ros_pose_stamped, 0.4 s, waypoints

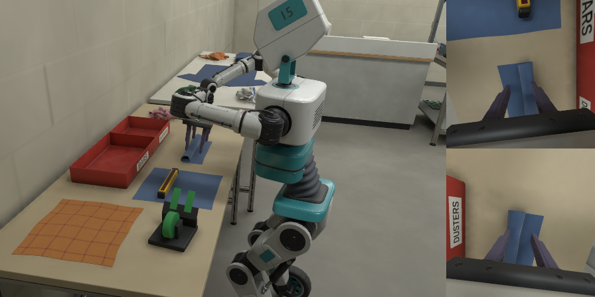R 499 -155 44, 12 3 -99, -95 -27 -12, 54. L 461 -20 44, 12 3 -99, 96 27 12, 54. Base. Camera -272 1360 770, 36 -84 -42, -91 -41 5
right_pose: {position: {x: 0.4994, y: -0.1547, z: 0.0435}, orientation: {x: -0.796, y: 0.602, z: -0.039, w: 0.049}}
right_gripper: {position: 0.0540}
left_pose: {position: {x: 0.4614, y: -0.0202, z: 0.0438}, orientation: {x: 0.604, y: 0.795, z: 0.047, w: 0.037}}
left_gripper: {position: 0.0539}
base: {forward: 0.0000, left: 0.0000, turn_left: 0.000}

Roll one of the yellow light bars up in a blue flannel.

right_pose: {position: {x: 0.5085, y: -0.1522, z: 0.0526}, orientation: {x: -0.794, y: 0.606, z: -0.024, w: 0.033}}
left_pose: {position: {x: 0.4714, y: -0.0175, z: 0.0523}, orientation: {x: 0.605, y: 0.795, z: 0.033, w: 0.027}}
base: {forward: 0.0000, left: -0.0001, turn_left: 0.000}
